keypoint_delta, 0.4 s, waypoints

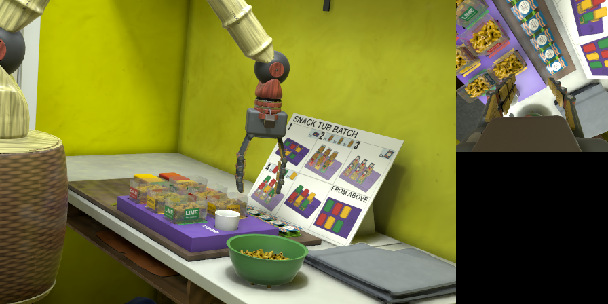R 112 397 1762, 0 100 0, 100 0 8, 77. Base. Camera 1314, 2 18 98, 100 -9 0

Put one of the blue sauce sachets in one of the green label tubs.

R551513513509501471494499530 B500500500
